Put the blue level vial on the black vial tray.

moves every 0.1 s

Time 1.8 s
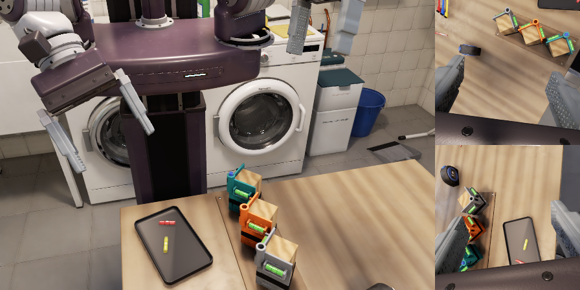C536 R466577352549575455416529455094e429471407 L539556387484589457454532583094e509464452

hold
R505503505500495502500
R513509513499487505492
R522515521498480507500 L500499500
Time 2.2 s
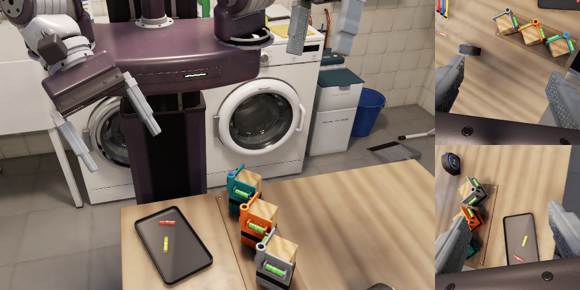C536 R470579355551577461421524444086e430472406 L539556387484589457454532583094e509464452

R530520528498476509491 L500499501
R534522532498473510500
R534522533497471510494
R534523534497470510500
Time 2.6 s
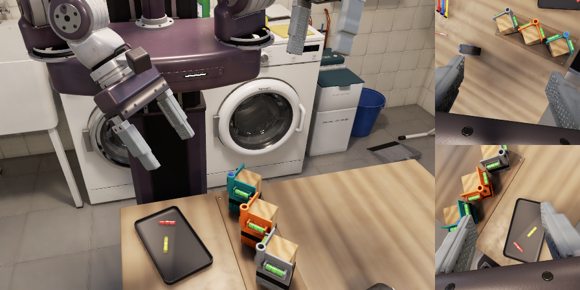C536 R484589368551583478446511416074e439476403 L540556387484589457454532583094e509464452

R533524534498470511493
R533524533498469511500
R532524532498470510494
R530525531498473509500
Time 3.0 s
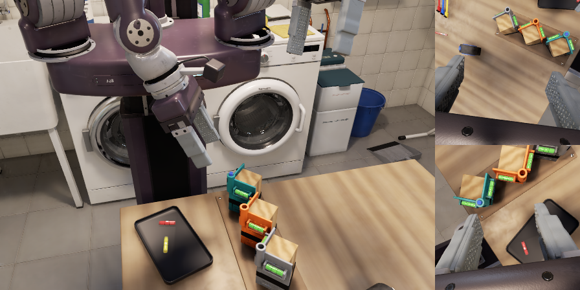C536 R498600382542591496486502401061e453482401 L540556387484589457454532583094e509464452

R530528531498475508493
R527528527499481506500
R521527521499488504500
R514524514499494502500
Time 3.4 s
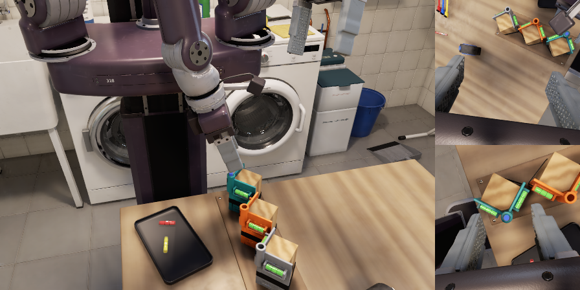C536 R509612392533594503511500401054e469491401 L540556387484589457454532583094e509464452

R507519507500498500500 L498499500
R502511503
hold
hold
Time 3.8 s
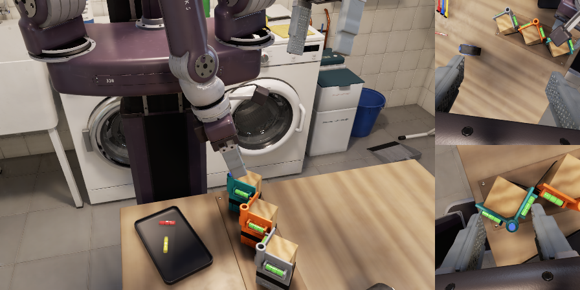C536 R510616393533594504511500401054e472496402 L540556387484589457454532583094e509464452

hold
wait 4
R498499500
hold
hold
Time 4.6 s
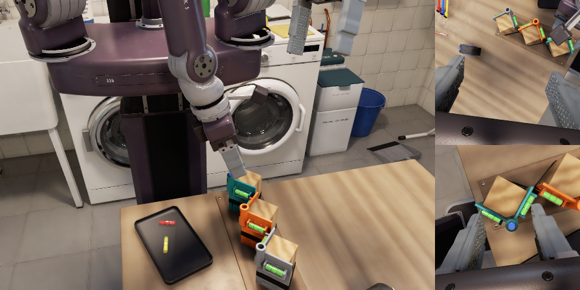C536 R510616393534594504511500401054e471496402 L540556387484589457454532583094e509464452

R499500500500499500489
R498503500
R497506499500500500487
R497507499
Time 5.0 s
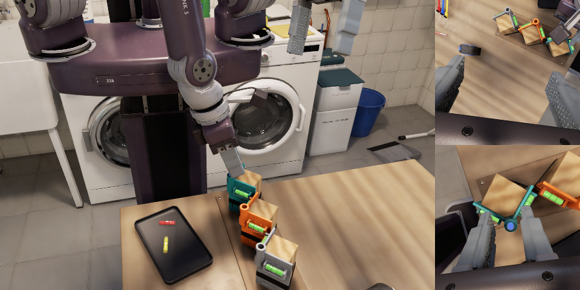C536 R509618393533594504512500401032e472497401 L540556387484589457454532583094e509464452

R498506499500500500491
R499504499
R499502500
R499501501
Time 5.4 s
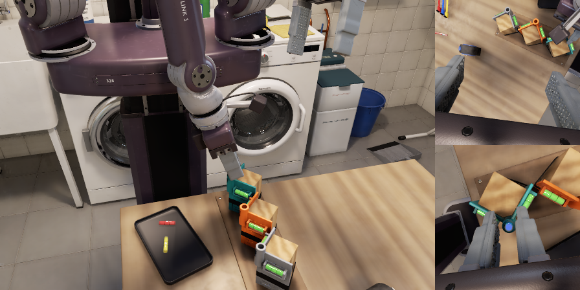C536 R509620392533594504512500401023e472499400 L540556387484589457454532583094e509464452

hold
hold
R499499500500500500478
hold
hold
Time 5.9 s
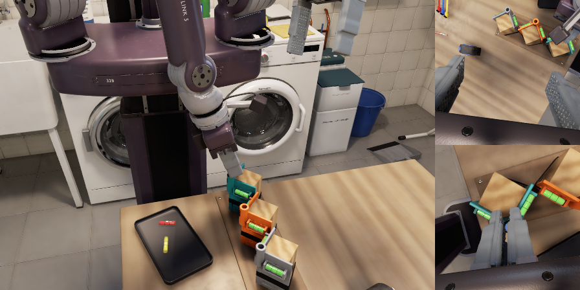C536 R509620392533594504512500401008e472499400 L540556387484589457454532583094e509464452

hold
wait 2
R499493500
R499485500
R499478500
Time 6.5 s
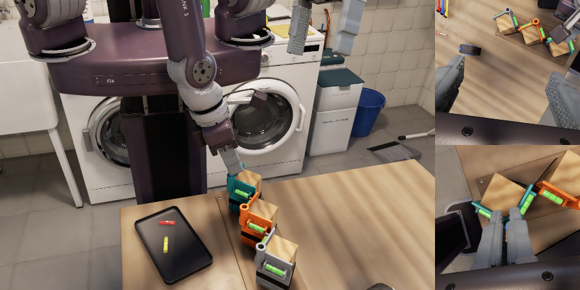C536 R509617392533594504512500401008e471496401 L540556387484589457454532583094e509464452

R498475499
R495477495500501500500
R491483488500502500500
R484491478500504500500
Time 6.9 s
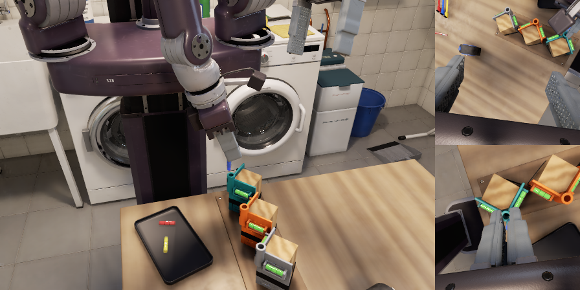C536 R507608390534594503510500401008e468488401 L540556387484589457454532583094e509464452

R478499470500505500500
R474506464500506500500
R473513463500507500500
R474520464500508500500
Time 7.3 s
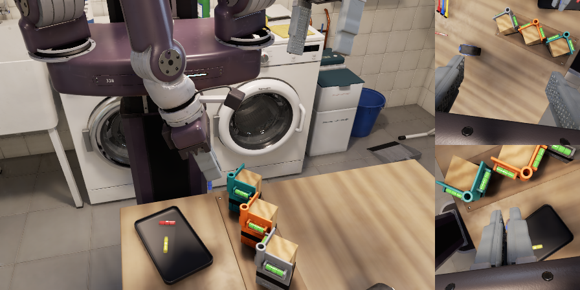C536 R497610376534594502502501400008e462490391 L540556387484589457454532583094e509464452

R477525467499509500500
R480532472499509501500
R483536477499508501500
R488535485499508500500
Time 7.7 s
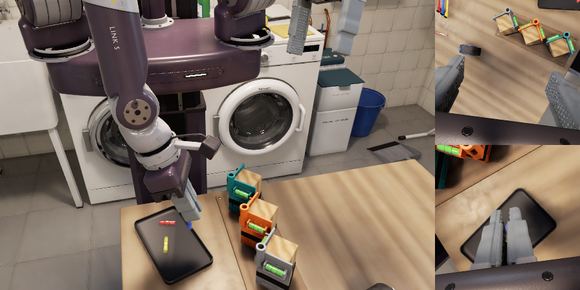C536 R489623364534594498490501401008e459502380 L540556387484589457454532583094e509464452

R493531491499507500500e496532498 Le500499500
R497523496499506500500
R499515499499504500500
R500507501
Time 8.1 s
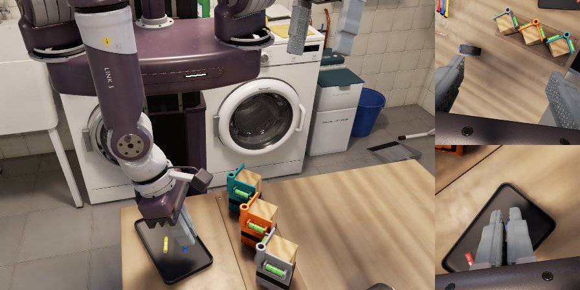C536 R487634361533594494482501402008e458513379 L540556386484589457454532583094e509464452

R499502501
hold
hold
R500504501
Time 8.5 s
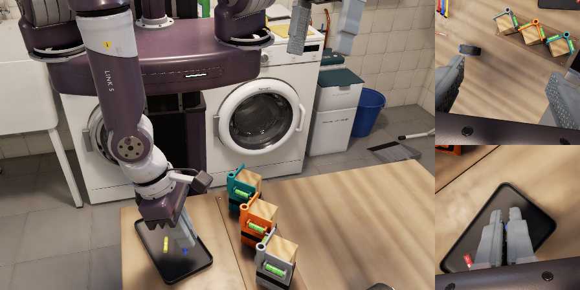C536 R487635361533594494481500402008e458513380 L540556387484589457454532583094e509464452

R500508501
R500508500e498510503 Le501500500
R499505500
hold
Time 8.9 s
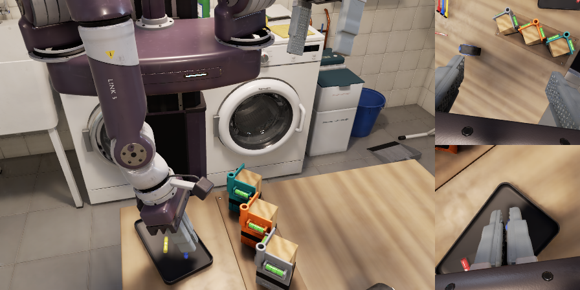C536 R487638361533594494481500402008e457517380 L540556387484589457454532583094e509464452

R499501501
hold
hold
R499501501500500500518
hold
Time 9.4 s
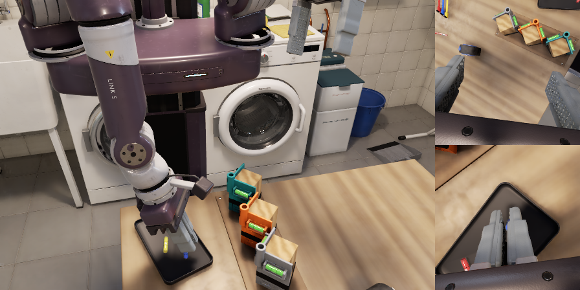C536 R487638361533594494481500402017e457517380 L540556387484589457454532583094e509464452

hold
hold
R499493500500500500523
R499483500
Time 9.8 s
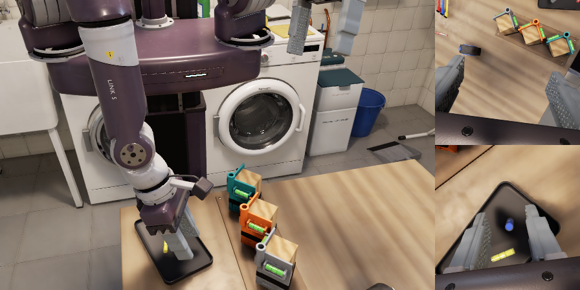C536 R487637361533594494481500402049e457516380 L540556386484589457454532583094e509464452

R497472501500500500522
R494462502
R491459503500500500523
R489460503
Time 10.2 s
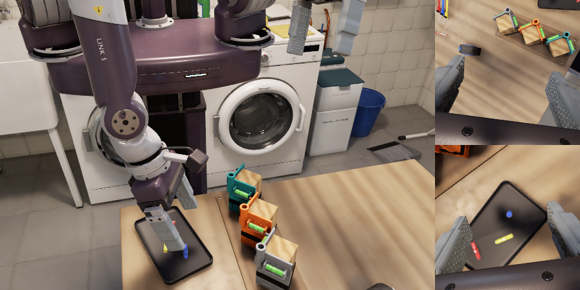C536 R485623361533594493481500402094e454502383 L540556386484589457454532583094e509464452

R490471503
R494487502
hold
R500499500
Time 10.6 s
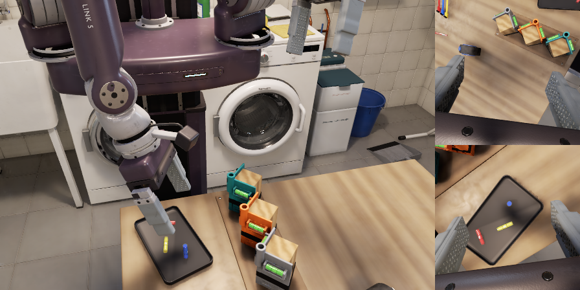C536 R482615362533594494481500402094e451495385 L539556387484589457454532583094e509464452

hold
hold
hold
hold
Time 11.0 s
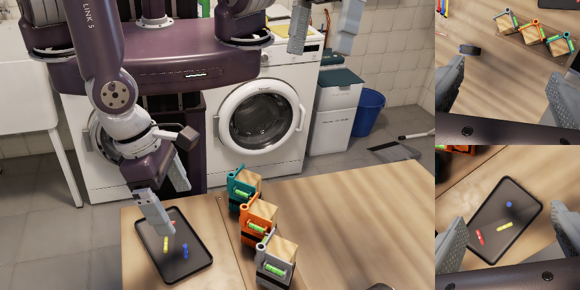C536 R483615362533594494481500402094e451495384 L540556387484589457454532583094e509464452

hold
hold
hold
hold
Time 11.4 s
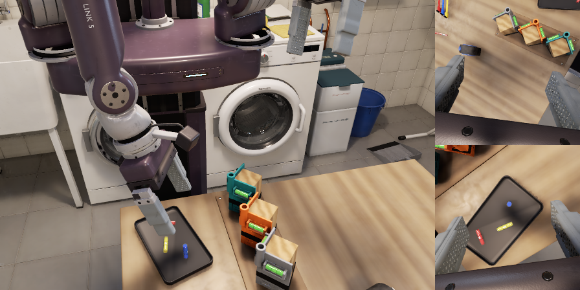C536 R483615362533594494481500402094e451495384 L540556387484589457454532583094e509464452

done
